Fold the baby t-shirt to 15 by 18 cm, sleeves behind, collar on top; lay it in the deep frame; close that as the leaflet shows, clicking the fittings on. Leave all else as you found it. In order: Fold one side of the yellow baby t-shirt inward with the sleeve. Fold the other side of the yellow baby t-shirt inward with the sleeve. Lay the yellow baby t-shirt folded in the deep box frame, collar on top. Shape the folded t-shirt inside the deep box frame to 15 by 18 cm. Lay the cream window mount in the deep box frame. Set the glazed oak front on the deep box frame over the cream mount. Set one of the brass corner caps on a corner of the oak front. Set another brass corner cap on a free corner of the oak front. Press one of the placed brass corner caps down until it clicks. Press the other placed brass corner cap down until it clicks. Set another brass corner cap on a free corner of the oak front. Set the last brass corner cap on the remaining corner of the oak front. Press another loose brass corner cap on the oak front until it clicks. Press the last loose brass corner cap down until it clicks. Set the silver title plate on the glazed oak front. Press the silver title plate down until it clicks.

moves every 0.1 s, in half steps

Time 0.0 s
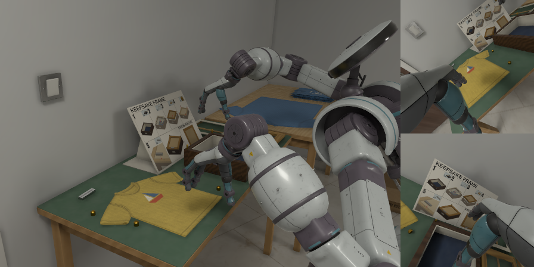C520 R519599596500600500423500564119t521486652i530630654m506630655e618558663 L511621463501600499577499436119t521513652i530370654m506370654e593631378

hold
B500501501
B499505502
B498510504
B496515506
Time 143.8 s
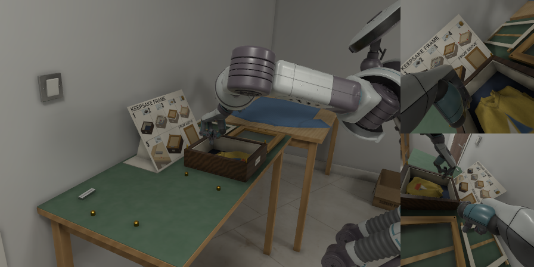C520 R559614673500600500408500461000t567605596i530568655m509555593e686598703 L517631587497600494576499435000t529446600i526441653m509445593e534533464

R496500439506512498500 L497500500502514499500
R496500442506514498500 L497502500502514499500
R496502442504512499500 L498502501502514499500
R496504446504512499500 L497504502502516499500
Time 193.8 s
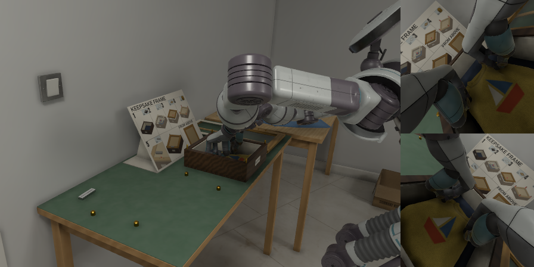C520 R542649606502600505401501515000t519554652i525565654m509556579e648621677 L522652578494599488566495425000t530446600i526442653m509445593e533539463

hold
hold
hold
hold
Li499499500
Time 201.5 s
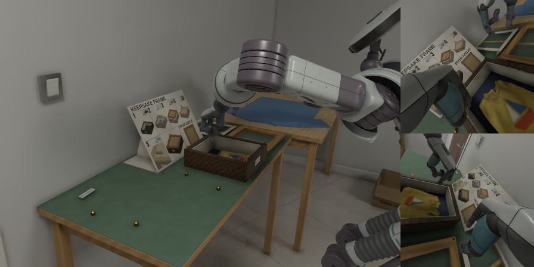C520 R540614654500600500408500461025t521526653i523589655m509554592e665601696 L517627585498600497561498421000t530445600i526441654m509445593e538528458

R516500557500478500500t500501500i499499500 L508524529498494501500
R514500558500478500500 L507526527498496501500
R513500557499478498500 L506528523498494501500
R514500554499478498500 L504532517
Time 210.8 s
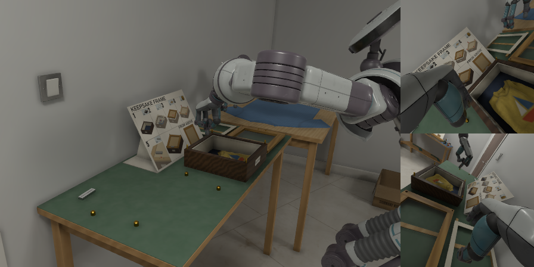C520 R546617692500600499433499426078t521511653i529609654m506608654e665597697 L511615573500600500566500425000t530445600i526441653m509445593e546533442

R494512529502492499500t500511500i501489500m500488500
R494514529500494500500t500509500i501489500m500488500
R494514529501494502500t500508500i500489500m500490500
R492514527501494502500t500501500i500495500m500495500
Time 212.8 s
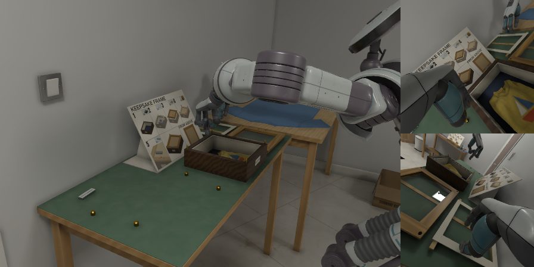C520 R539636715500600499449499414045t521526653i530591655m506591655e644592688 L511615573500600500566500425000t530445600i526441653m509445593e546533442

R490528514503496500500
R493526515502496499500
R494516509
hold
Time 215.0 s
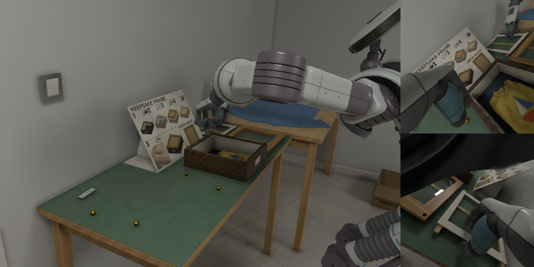C520 R539649721500600500452500412045t521526653i530591655m506591655e639592684 L511615573500600500566500425000t530445600i526441653m509445593e546533442

R499510498
R499510498
R500508500
R500508500500502500500
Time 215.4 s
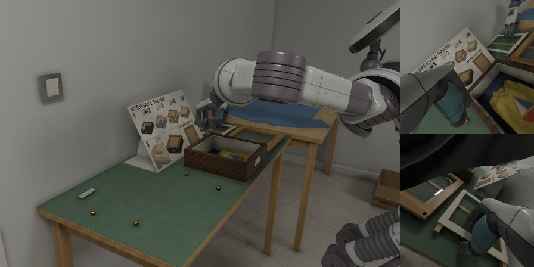C520 R539651721500600500452500412045t521526653i530591655m506591655e638593684 L511615573500600500566500425000t530445600i526441653m509445593e546533442

R500508500
R500510500
R500510500
R500510500499500498500
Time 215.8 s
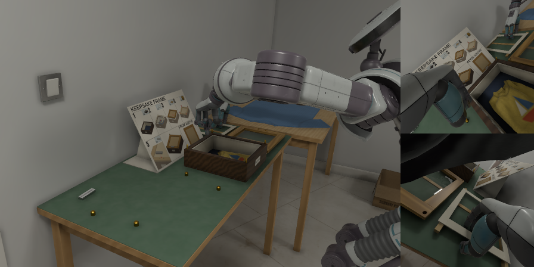C520 R539652721500600500451500413045t521526653i530590655m506591655e639594683 L511615573500600500566500425000t530445600i526441653m509445593e546533442

R500500500500500500500
hold
hold
hold
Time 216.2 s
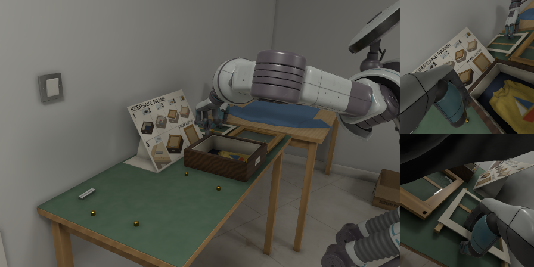C520 R539652721500600500451500413045t521525653i530590655m506591655e639594683 L511615573500600500566500425000t530445600i526441653m509445593e546533442

hold
hold
R500498500499500498500
hold
R500496500
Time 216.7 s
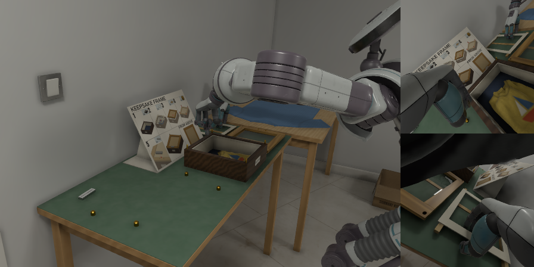C520 R539652721500600500451500413045t521525653i530590655m506591655e638593683 L511615573500600500566500425000t530445600i526441653m509445593e546533442

R500496500
hold
hold
hold
Rt500503500i500495499m500496499
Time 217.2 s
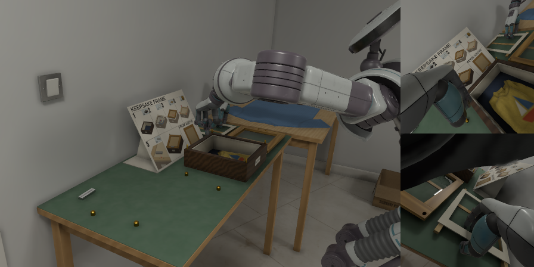C520 R539652721500600500451500413045t521525653i530590655m506591655e638593683 L511615573500600500566500425000t530445600i526441653m509445593e546533442

Rt500505500i500494499m500494499
Ri500494500m500494500
Rt500504500i500496500m500495500
Rt500503500i500496500m500496500
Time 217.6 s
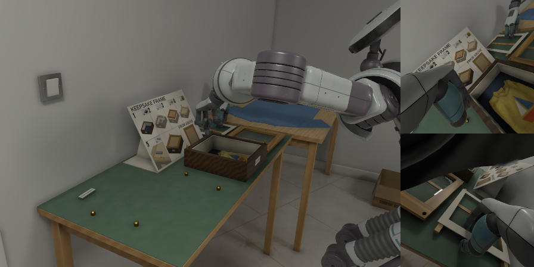C520 R539652721500600500451500413034t521530653i530584655m506584655e638593683 L511615573500600500566500425000t530445600i526441653m509445593e546533442

Rt500503500i500495500m500495500
Rt500504500m500495500
Rt500504500i500496500m500495500
Rt500504500i500495500m500495500
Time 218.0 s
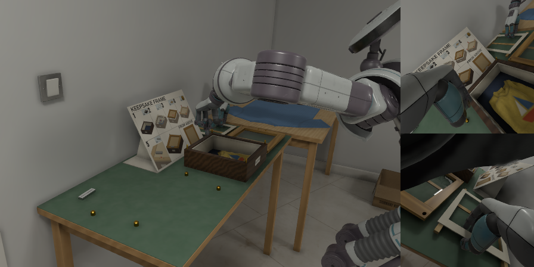C520 R539652721500600500451500413023t522535653i530579654m506578654e638593683 L511615573500600500566500425000t530445600i526441653m509445593e546533442

Rt500504500i500495500m500495500
Rt500504500i500495500m500495500
Rt499500500i500499500m500499500
Rt500504499i500498499m500499499
Rt500508498i500496499m500499499
Rt501510497i500495498m500497498
hold
Rt501510498i500494498m500496499
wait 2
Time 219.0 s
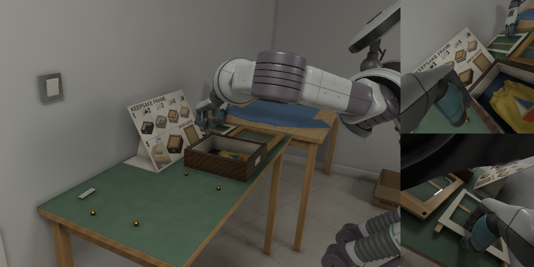C520 R539652721500600500451500413018t522537653i530575654m506575655e638593683 L511615573500600500566500425000t530445600i526441653m509445593e546533442

hold
hold
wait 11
R501494502
R501488502500498500500
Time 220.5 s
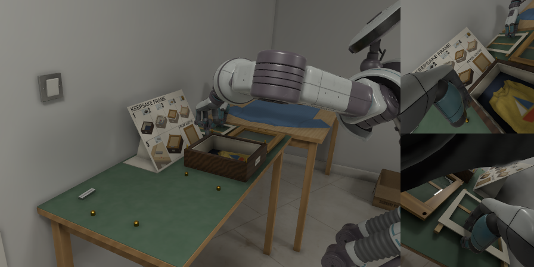C520 R539651721500600500451500413018t522537653i530575654m506575655e638593683 L511615573500600500566500425000t530445600i526441653m509445593e546533442

R503484500
R502486499
R502486499
R502486499
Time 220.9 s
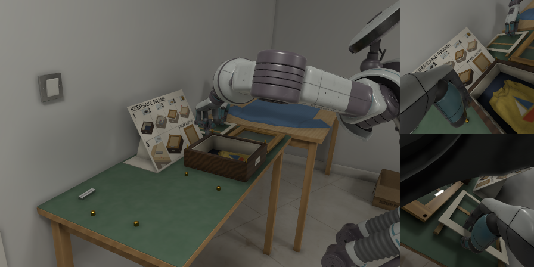C520 R539648721500600500452500412018t522537653i530575654m506575655e639592684 L511615573500600500566500425000t530445600i526441653m509445593e546533442

R502484499
R502486499
R502484499
R502486499
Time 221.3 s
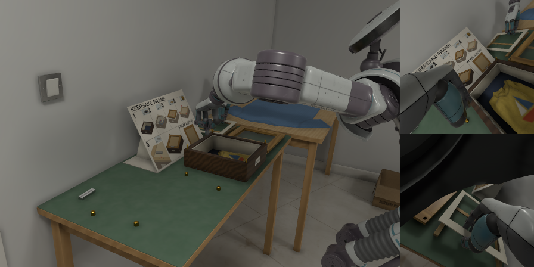C520 R540646720500600500452500412018t522537653i530575655m506575655e640592685 L511615573500600500566500425000t530445600i526441653m509445593e546533442

R502490499
hold
hold
Rm500495498
hold
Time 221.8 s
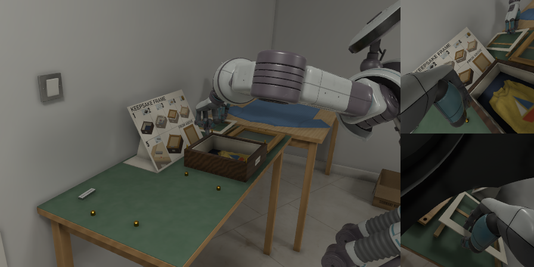C520 R540644720500600500452500412018t522537653i530575655m506575655e640592685 L511615573500600500566500425000t530445600i526441653m509445593e546533442

hold
hold
R500492500t501513496i499491497m501494497
R500486500t501516496i499489497m501493497
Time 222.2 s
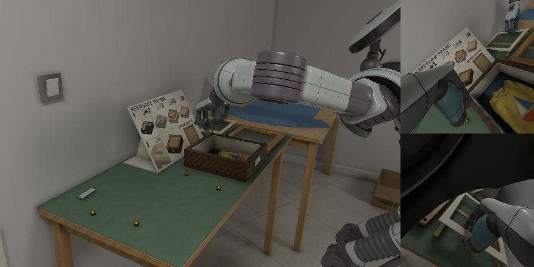C520 R540643720500600500452500412017t522538653i530575654m506575655e640592685 L511615573500600500566500425000t530445600i526441653m509445593e546533442

R500480500i499488497m501492497
R502480499t501516496
R502480499
R502482499
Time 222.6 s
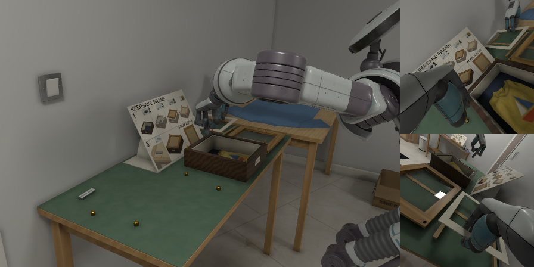C520 R540640720500600500452500412017t522537653i529574655m506574655e641591686 L511615573500600500566500425000t530445600i526441653m509445593e546533442

R502482499
R502484499
R500488500
hold
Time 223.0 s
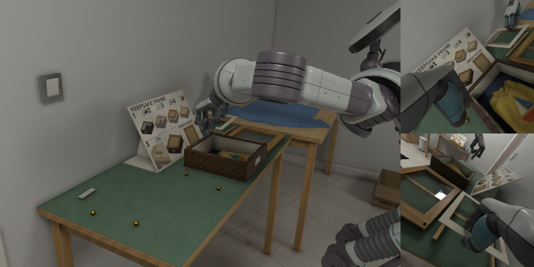C520 R541637720500600500452500412017t522537653i529574655m506574655e642590687 L511615573500600500566500425000t530445600i526441653m509445593e546533442

hold
hold
hold
R515484487501500502500 L502490479500502500500
R532470475501498504500 L506480457500504500500
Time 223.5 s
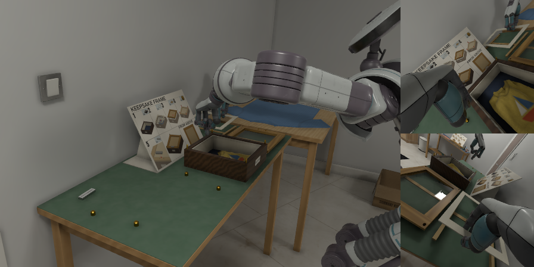C520 R541636719500600500452500412017t522537653i529574655m506574655e643591688 L511614572500600500565500424000t530445600i526441653m509445593e547533441

R543462470501498504500e575528537 L508474445500506500500
R542460466501498504500e566520532 L509476450500506500500
R539470465e562520525 L507484458500506500500
R538480464500498503500e557522521 L505490465
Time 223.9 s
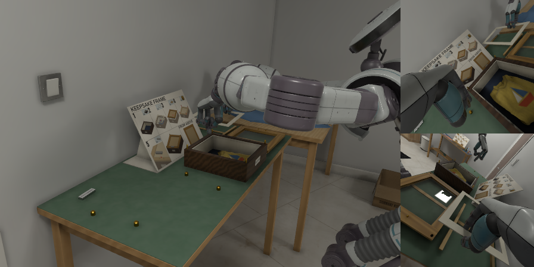C520 R548629714498600502453501412017t522537653i529574655m506574655e658596694 L513610563500600501563501422000t530445600i526441653m509445593e553546429

R537486462 L503494469497502500500
R539484458 L502494472497502500500
R541486454 L505494472
R540486452 L505494472500502500500
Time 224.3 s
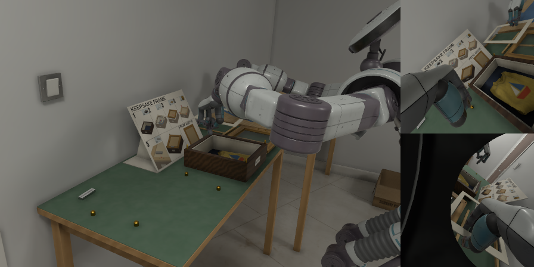C520 R555626706497600502453500412017t522537653i529574655m506574655e669600698 L513608557500600500561500421000t530445600i526441653m509445593e557555423

R539488451 L504494475
R536490450 L504496478
R535492449e540512508 L503496480499502498500
R532492448e537508508 L502498482
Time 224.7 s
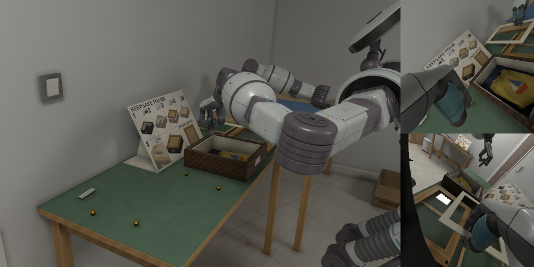C520 R564624694496600502453500412017t522537653i529574655m506574655e677604699 L514607552500600501560500420000t530445600i526441653m509445593e560565420

R531494446 L501498484
R525494446 L501498487
R520496449 L500498493498502501500
R517498451 L499500496
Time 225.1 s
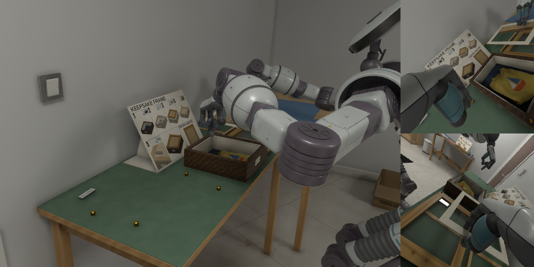C520 R569622683496600502453500412017t522537653i529574655m506574655e683606700 L515607549500600500559500420000t530445600i526441653m509445593e561570418

R513500449
R509498447 L500500500
R507498444
R503498442
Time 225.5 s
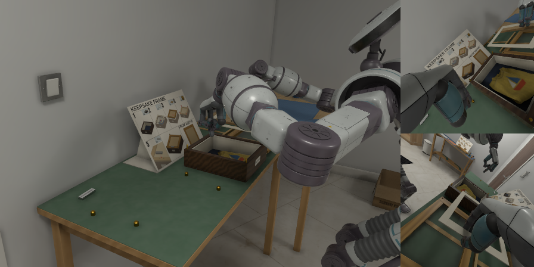C520 R571622673497600502453500412017t522537653i529574655m506574655e685608699 L514607549500600500559500419000t530445600i526441653m509445593e561570418

R502498440
R498498438
R498498438
R495500437e484504494
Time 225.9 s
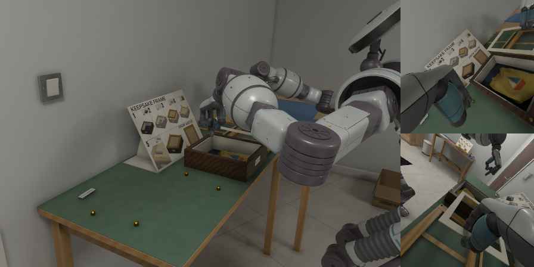C520 R571622660497600502453500412017t522537653i529574655m506574655e683610698 L514607549500600500559500419000t530445600i526441653m509445593e561570418

R491500438e481502494
R488498438
R487498440
R486500442
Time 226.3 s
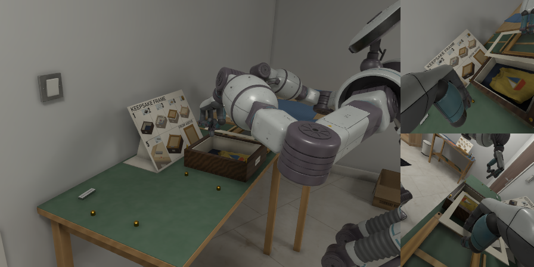C520 R569622648497600502453500412017t522537653i529574655m506574655e679611697 L514607549500600500559500419000t530445600i526441653m509445593e561569418

R481500445
R478498445
R478500447
R478502445
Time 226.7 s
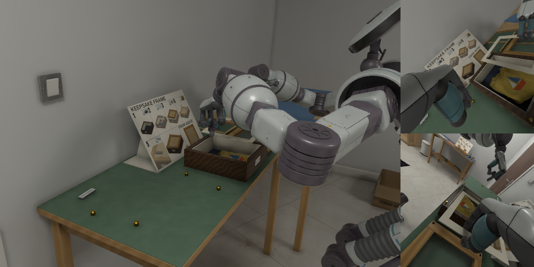C520 R566622638497600502453500412017t522537653i529574655m506574655e672613694 L514607549500600500559500419000t530445600i526441653m509445593e561569418

R477502443
R475500444
R474502445
R475504447
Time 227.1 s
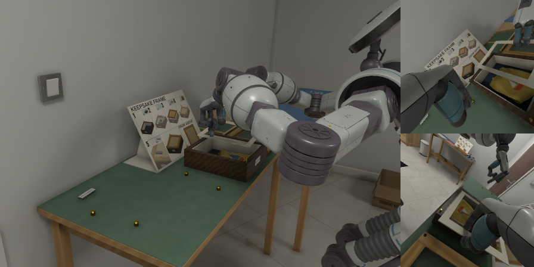C520 R560622625497600502453500412017t522537653i529574655m506574655e664614690 L514607549500600500559500419000t530445600i526441653m509445593e561569418

R474504450e461500483
R475506451
R476518456
R478526459
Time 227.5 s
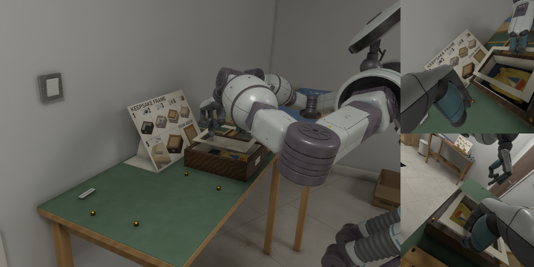C520 R555624615497600502453500412017t522537653i529574655m506574655e656615686 L514607549500600500559500419000t530445600i526441653m509445593e561570418

R486520473
hold
R500500500
hold
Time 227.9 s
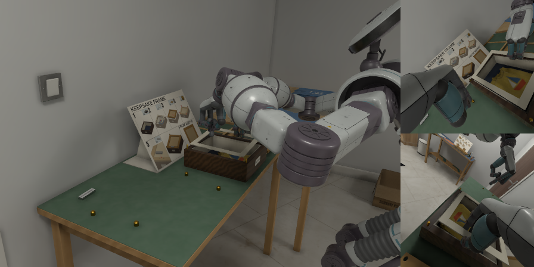C520 R553627612497600502453500412017t522537653i529574655m506574655e654616684 L514607549500600500559500419000t530445600i526441653m509445593e561570418

hold
hold
R500504497499500498500
R502508496
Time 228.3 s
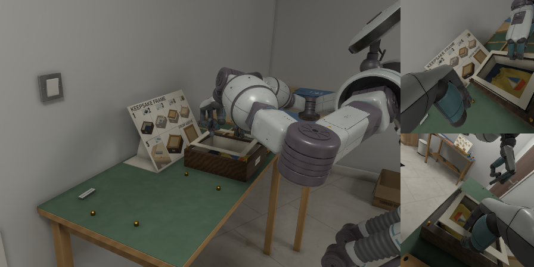C520 R553627612497600501453500412017t522537653i529574655m506574655e654617684 L514607549500600500559500419000t530445600i526441653m509445593e561570418

R503512498
R503512498
R503512498
R502510496499500498500
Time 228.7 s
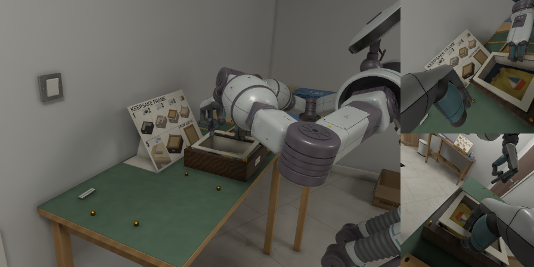C520 R554630611498600501453500412017t522537653i529574655m506574655e655618684 L514607549500600500559500419000t530445600i526441653m509445593e561570418

hold
hold
hold
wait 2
R500502500
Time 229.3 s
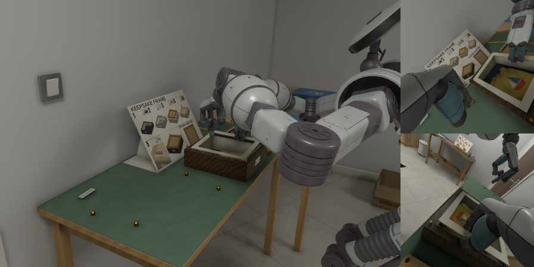C520 R554630611498600501453500412017t522537653i529574655m506574655e655618684 L514607549500600500559500419000t530445600i526441653m509445593e561570418

R500504500
R500506500
R499506498501498502500
R499506498
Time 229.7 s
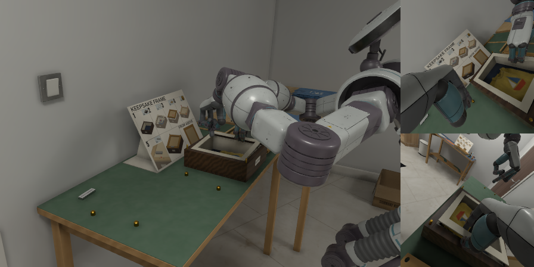C520 R554632611498600501454500411017t522537653i529574655m506574655e655619684 L514607549500600500559500419000t530445600i526441653m509445593e561570418

R499506498
R500504500
hold
R500500500
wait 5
Rt500510498i500493498m500496498
R500498500t500502500i500499500m500499500
Rt500499500i500501500m500501500
hold
